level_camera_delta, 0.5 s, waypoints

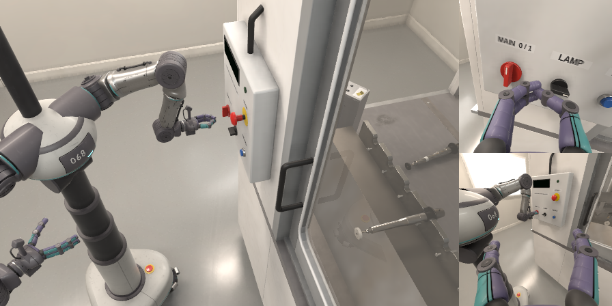R -386 755 435, 52 10 85, 85 -6 -52, 83, tips 0 -50 96, 8 49 97, -8 49 97. L -66 913 943, 93 9 35, 36 -17 -92, 0, tips 0 3 92, 8 1 93, -8 1 93. Camera 2036, -1 75 66, 100 2 0

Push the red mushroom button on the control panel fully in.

R500500500 L506370352518515509504t500506504i500492504m500492504
